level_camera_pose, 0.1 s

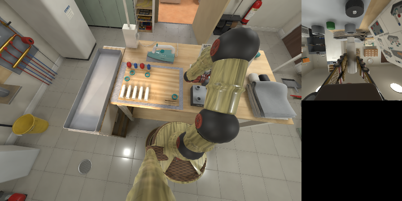R 546 623 393, 98 12 -13, 13 0 99, 29. Base. Camera 797, 0 92 38, 100 0 0
R637656348598512487513500599029 B500500500

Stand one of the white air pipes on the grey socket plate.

R636657348598512487513500599000
